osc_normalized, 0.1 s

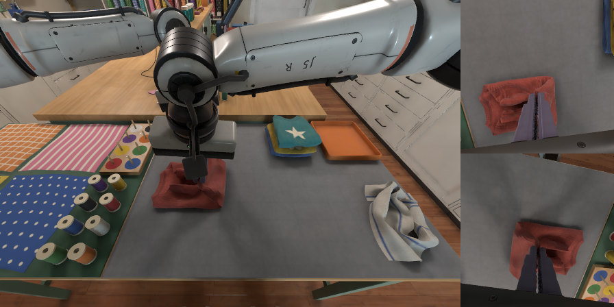R 389 71 937, 19 10 -98, -2 99 10, 4. L 501 73 937, -5 -12 -99, 2 -99 12, 4. Base. Head 0 46. Camera 151 0 1258, 70 0 -72, 0 -100 0

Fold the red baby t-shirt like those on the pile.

[0.000, 0.068, -0.010, 0.009, 0.001, -0.001, 0.90, -0.001, 0.072, -0.013, -0.016, -0.002, 0.000, 0.90, 0.000, 0.000, 0.000, 0.000, 0.000]
